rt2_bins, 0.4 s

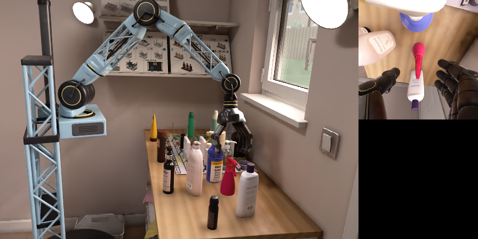R 650 -446 211, -2 -20 -98, 99 -10 0, 92, tips 0 -58 176, 30 56 178, 0 57 178, -30 56 178. Camera -28 -1454 644, 38 89 -25, 92 -38 4

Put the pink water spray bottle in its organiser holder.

0 127 121 95 128 128 126 135 128 137 128 128 119 128 128 119 128 128 118 128
